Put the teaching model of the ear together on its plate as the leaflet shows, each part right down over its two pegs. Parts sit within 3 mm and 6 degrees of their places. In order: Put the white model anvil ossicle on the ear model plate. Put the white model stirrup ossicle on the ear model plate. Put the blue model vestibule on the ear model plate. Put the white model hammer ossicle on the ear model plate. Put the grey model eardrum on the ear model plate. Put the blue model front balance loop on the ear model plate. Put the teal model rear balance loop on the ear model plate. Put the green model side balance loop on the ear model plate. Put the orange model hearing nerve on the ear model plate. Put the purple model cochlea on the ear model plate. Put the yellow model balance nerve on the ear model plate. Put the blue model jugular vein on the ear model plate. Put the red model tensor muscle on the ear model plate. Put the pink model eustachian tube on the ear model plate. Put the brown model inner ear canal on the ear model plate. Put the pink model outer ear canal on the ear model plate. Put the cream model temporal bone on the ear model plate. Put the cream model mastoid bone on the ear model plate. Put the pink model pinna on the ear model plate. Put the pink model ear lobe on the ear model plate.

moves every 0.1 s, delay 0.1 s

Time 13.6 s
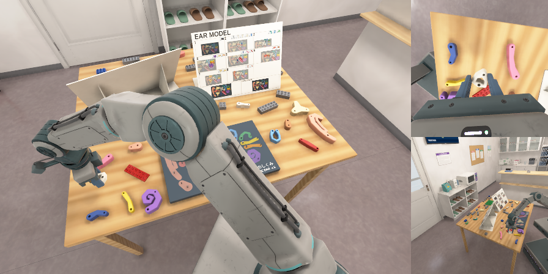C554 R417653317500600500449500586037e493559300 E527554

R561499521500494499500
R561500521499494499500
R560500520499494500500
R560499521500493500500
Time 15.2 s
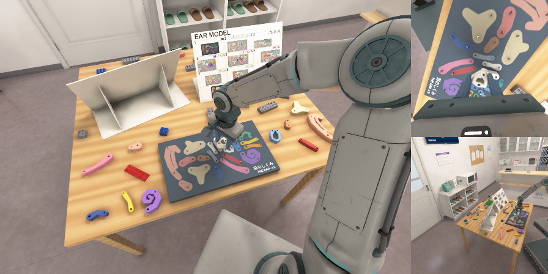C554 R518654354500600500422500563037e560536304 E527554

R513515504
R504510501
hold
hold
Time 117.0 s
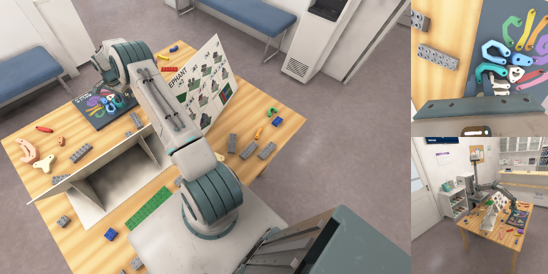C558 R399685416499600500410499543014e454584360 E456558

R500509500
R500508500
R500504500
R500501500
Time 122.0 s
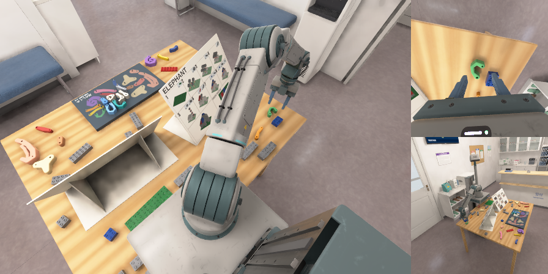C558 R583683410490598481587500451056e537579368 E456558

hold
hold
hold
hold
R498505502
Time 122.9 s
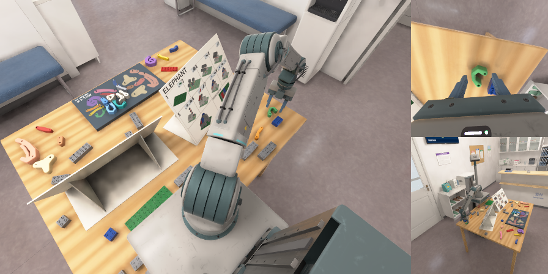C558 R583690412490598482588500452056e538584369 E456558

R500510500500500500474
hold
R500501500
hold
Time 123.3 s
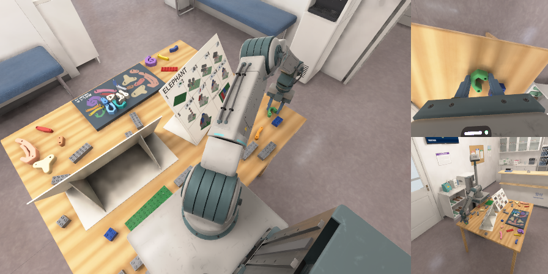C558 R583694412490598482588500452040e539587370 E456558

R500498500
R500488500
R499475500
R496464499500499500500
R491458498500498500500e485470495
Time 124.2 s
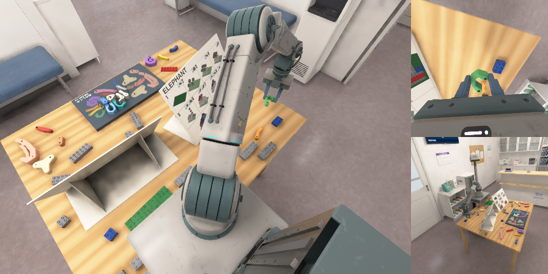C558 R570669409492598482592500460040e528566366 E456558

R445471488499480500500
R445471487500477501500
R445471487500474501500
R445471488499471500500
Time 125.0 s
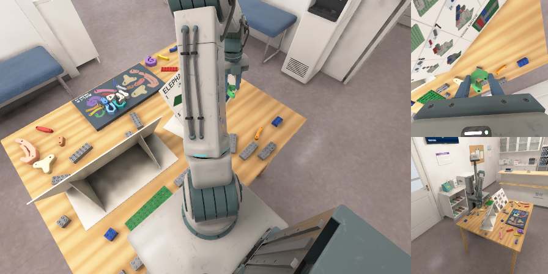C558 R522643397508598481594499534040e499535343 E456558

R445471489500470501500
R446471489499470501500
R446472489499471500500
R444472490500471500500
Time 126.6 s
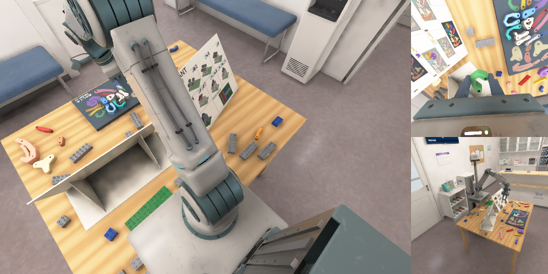C558 R423636391518598510446501584040e468534328 E456558

R449539512501471501500
R449539512500472501500
R449539512500476501500
R449539512500480501500
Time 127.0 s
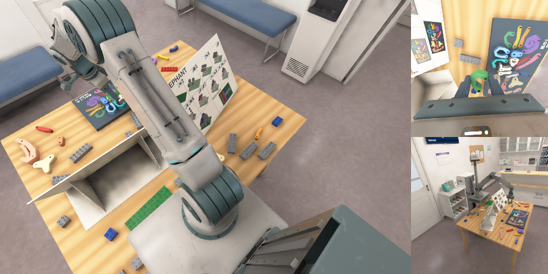C558 R400652395512598517416501555040e455549338 E456558

R449539511501484501500
R450539511501488501500
R457538510501492500500
R467536508500495500500
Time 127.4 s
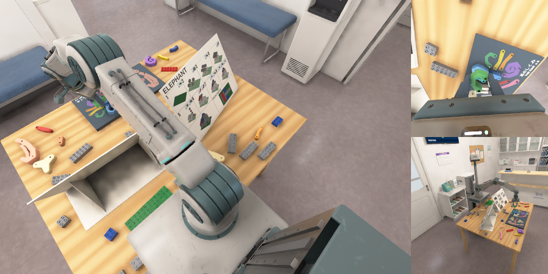C558 R378669399508598519406500535040e442571344 E456558

R479530505
R490522504
R497511502501500501500
hold
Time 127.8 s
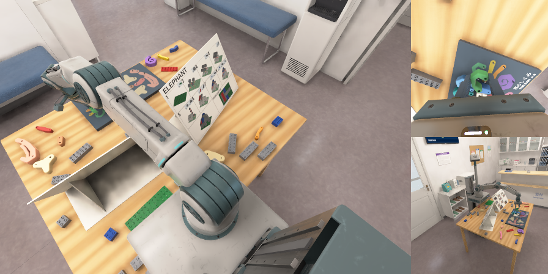C558 R370681400507598519405500532040e435589345 E456558

hold
hold
R501502499500502500500
R502504499500503501500
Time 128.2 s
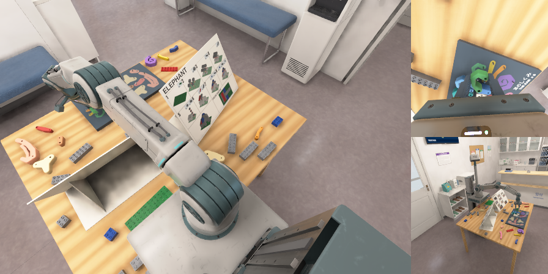C558 R370681400506598520405500533040e435589345 E456558

R501508499
R500511500
R500512500
R500511500
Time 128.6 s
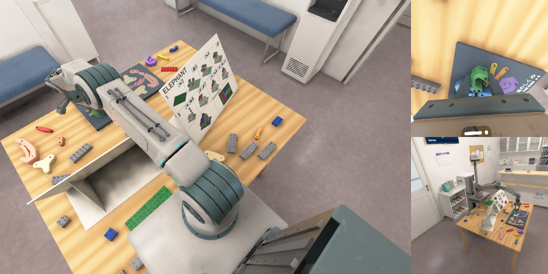C558 R371685400506598520406499535040e435590345 E456558

R500509500
R500508500
R500504500
hold
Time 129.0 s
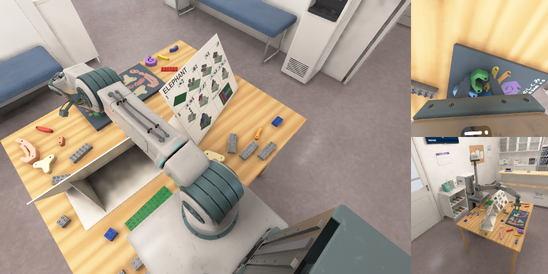C558 R371688400506598520406499535040e434593346 E456558

hold
R500501500500500500510
hold
hold
hold
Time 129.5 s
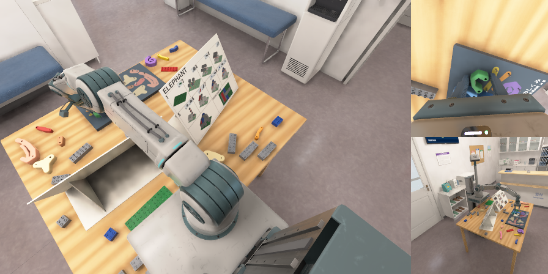C558 R371689400506598520406499535050e434594346 E456558

R500493500
R500483500
R505472500
R513465499500501500500
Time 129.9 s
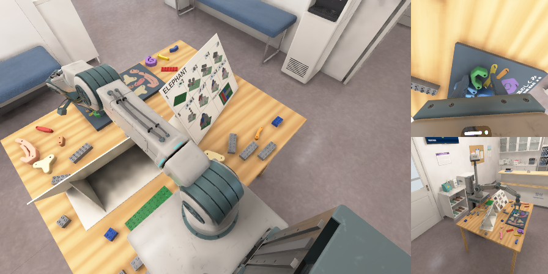C558 R371684400506598520406499535050e434591345 E456558

R526461499500504500500
R541461498499508500500
R551462498499513500478
R555463497499518501500
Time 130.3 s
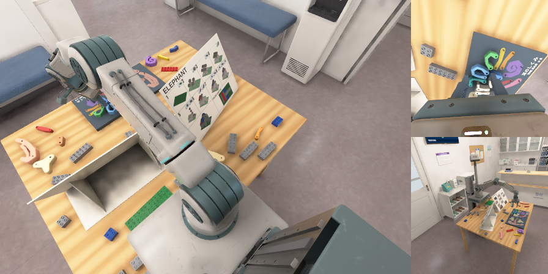C558 R384668400507598519409499542050e442572345 E456558

R555464496498524501500
R555464496498529501500
R556464497498532500500
R555464496498533501500
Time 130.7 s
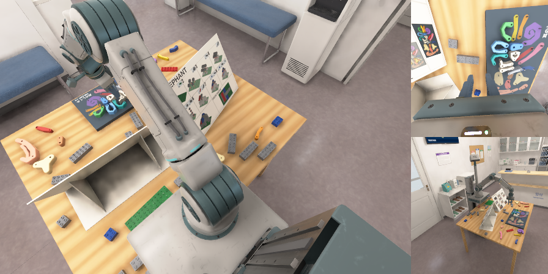C558 R408652398511598514431498572028e456551341 E456558

R555464496498534501500e527469483
R555464496499535501500e526472481
R554464496499535502500e527474482
R555465496499535502500
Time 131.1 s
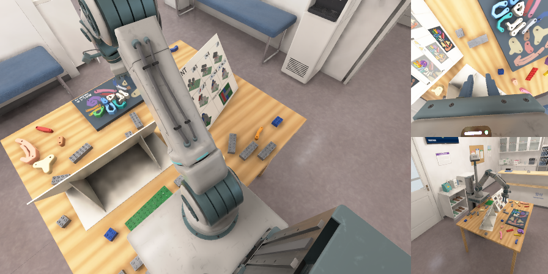C558 R432637397514599505475498597028e468537334 E456558

R556468496499534502500
R558473495499534502500
R560481494500534502500
R562490493500534501500
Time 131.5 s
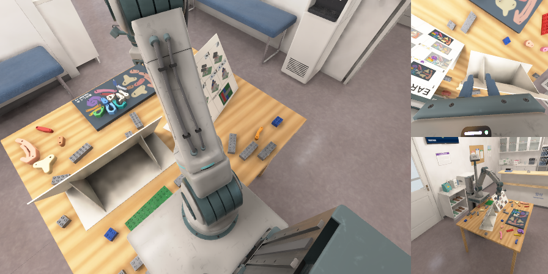C558 R457624395511599498526499596028e481528326 E456558

R562501492500534501500
R561511491501534501500
R559520490501534501500
R556527490501534501500
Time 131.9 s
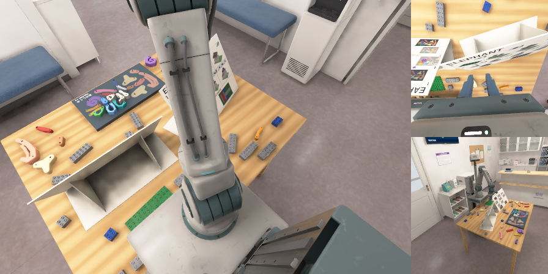C558 R483626392506600495571499571028e490523321 E456558

R554532490502533501500
R553534490502533501500
R553535490502534500500
R553535490502534500500
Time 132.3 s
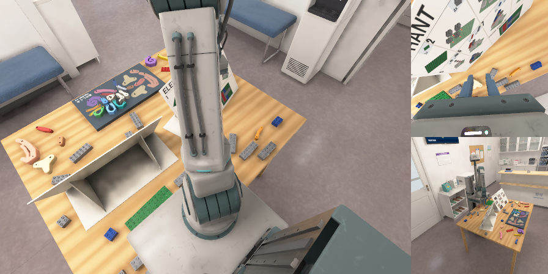C558 R507640388501600495596500527028e496524324 E456558

R553535490502534500500
R553535490502533499500
R553535490502531499500
R553535490502528499500
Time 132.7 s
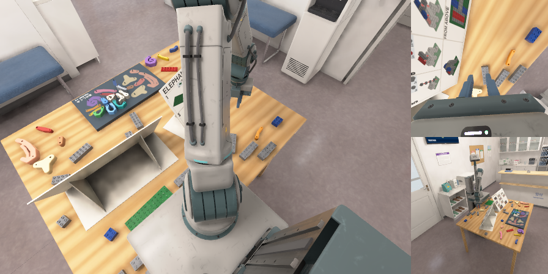C558 R530655385500600497597500477028e502529334 E456558

R553535490502523499500
R552536490501518499500
R547537491501513499500
R537538493501508500500
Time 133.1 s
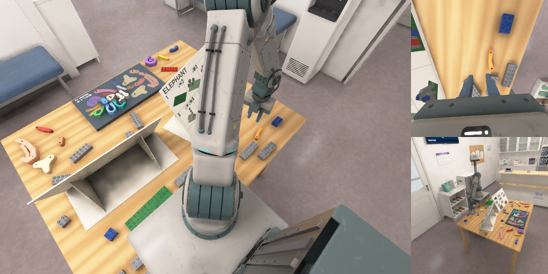C558 R553671381500600499585500447028e515539346 E456558

R524534495501504500500
R512527497
R504517499
hold
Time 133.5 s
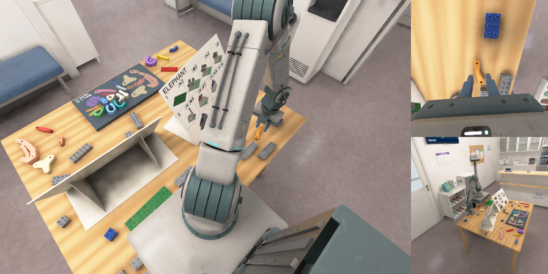C558 R562685379500600500581500442028e528549353 E456558

hold
hold
hold
R499506503
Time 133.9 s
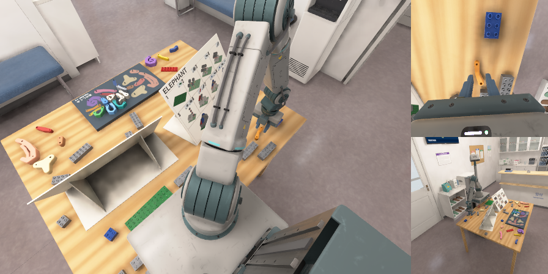C558 R562685379500600501582500442028e529550354 E456558

R498512505
R499517504
R499518502
R499515500
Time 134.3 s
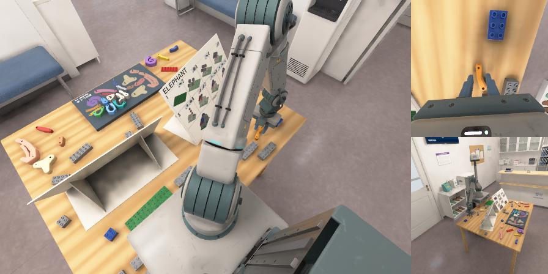C558 R562691381500600500582500442028e530553356 E456558

R500510500500500500472
R500505500
hold
hold
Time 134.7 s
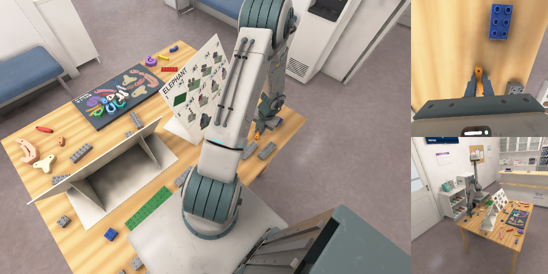C558 R562695381500600500582500442013e532557358 E456558

R500498500
R500487500
R500475500
R498464499
R496458496499499500500
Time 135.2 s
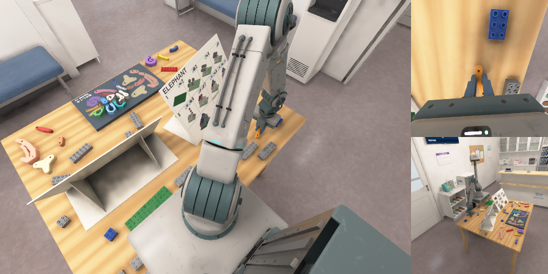C558 R562689381500600501582501442013e530553356 E456558

R489451489499496500500
R481447482500493500500
R476447476500491500500
R473450472499488500500
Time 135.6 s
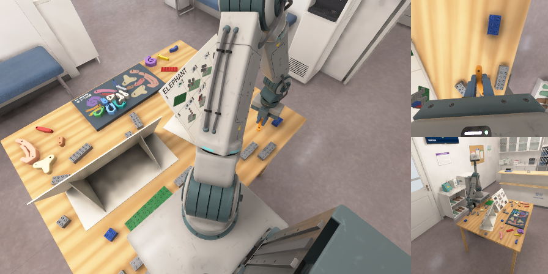C558 R557669376500600501585500447013e520537343 E456558

R471452471499485500500
R470452471499482501500
R471451471499480501500
R471452471499478500500
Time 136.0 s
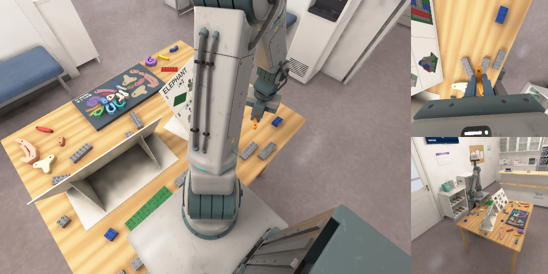C558 R545647364500600501594500466013e510522319 E456558

R469453471500477500500
R466455470500478500500
R463459469499478500500
R459464469499478501500
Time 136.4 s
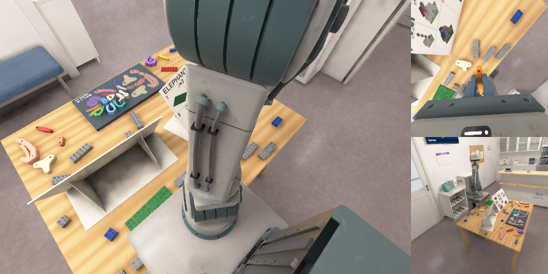C558 R532627351500600501600500498013e510515284 E456558

R454471469499478501500
R450477469499477500500
R446485469499477500500e522515461
R444491470499478501500e525514473
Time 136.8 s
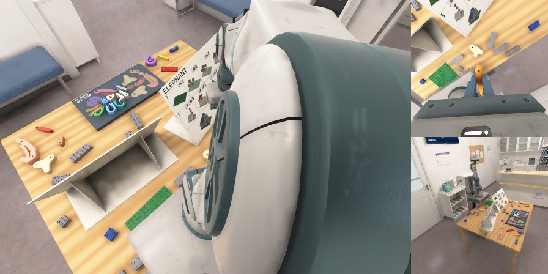C558 R513614337501600501595499531013e516520256 E456558

R443497471499478501500e526510488
R442501471499477501500e521504500
R442503472499477501500
R442504471500478501500
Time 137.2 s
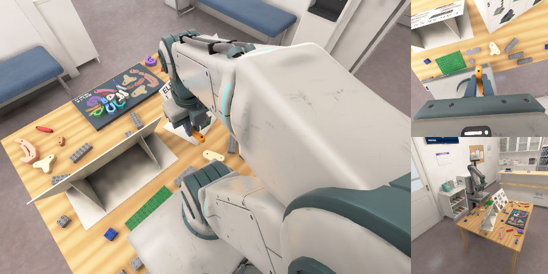C558 R489612323501600500580499560013e526524249 E456558

R442506470500478501500
R442509470499478501500
R445515469499478501500
R448521467499477501500
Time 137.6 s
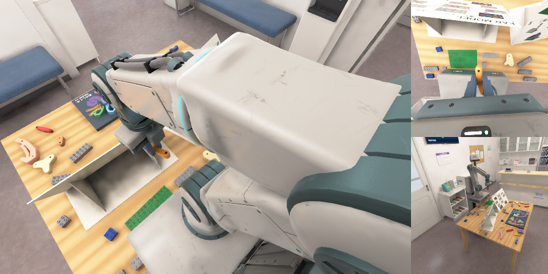C558 R465614311501600501556499583013e526521258 E456558

R453528464499477501500
R458534464499478501500
R464540464499478501500
R470545464499478501500
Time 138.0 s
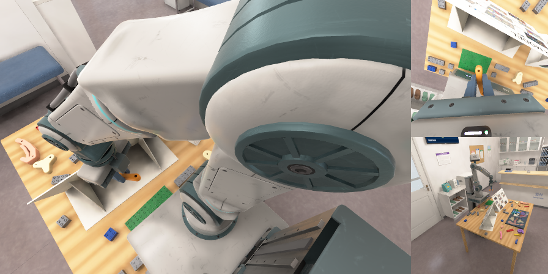C558 R446626295501600501526499597013e513516273 E456558

R476549465499480501500
R479552466499483501500
R481553465499486501500
R482552464499489500500
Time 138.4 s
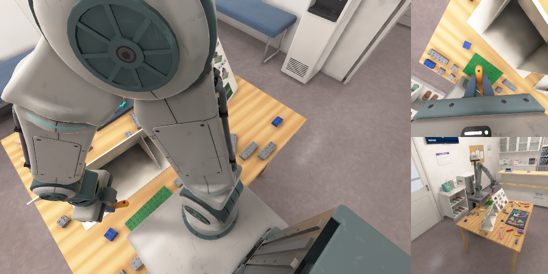C558 R435646281500600501497499600013e487517289 E456558

R483549466499492500500
R485545470500495501500
R489536476500497501500
R492526483
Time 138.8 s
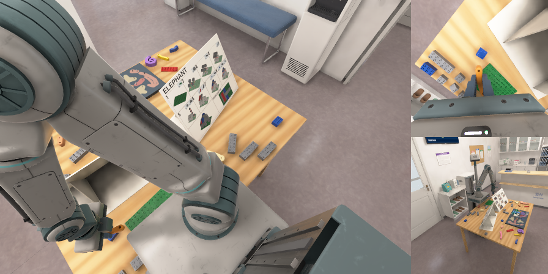C558 R429667267500600500485500599013e457528287 E456558

R496513492
hold
hold
R500500500
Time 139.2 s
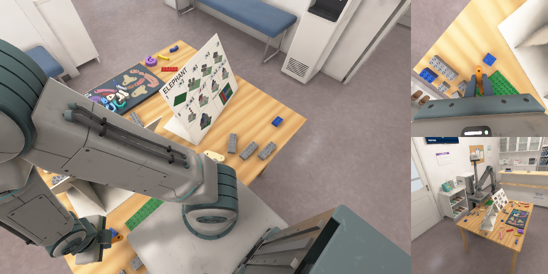C558 R426674262500600500483500599013e449533281 E456558

E501500
E513500
E536500
E566500
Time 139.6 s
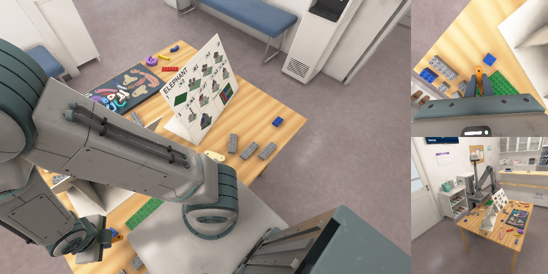C558 R427674263500600500485500599013e450533282 E457558

E597500
E624500
E645500
E658500
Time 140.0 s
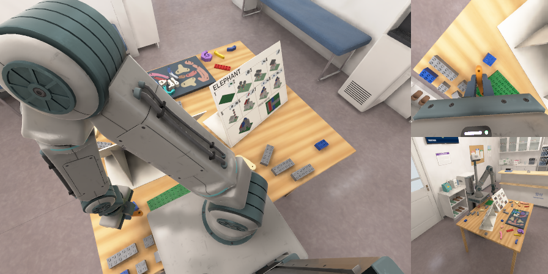C558 R442674288500600500520500598013e470533297 E477558

E663500
E659500
E647500
E627500
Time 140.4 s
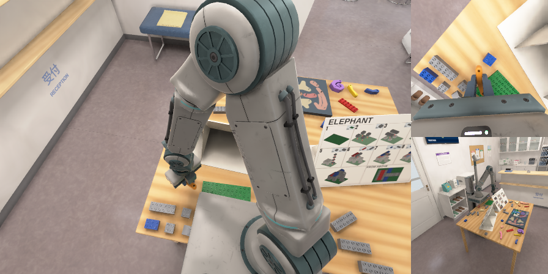C558 R490674313500600500578500563013e518533303 E517558

E601500
E570500
hold
hold
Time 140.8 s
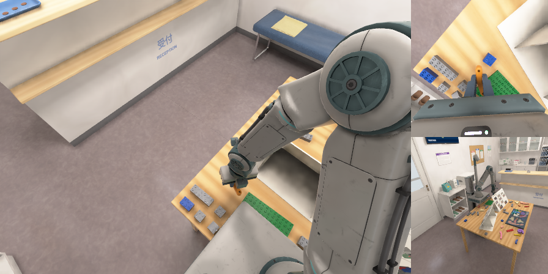C558 R529674310500600500598500519013e549533287 E545558

hold
hold
hold
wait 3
B498500496
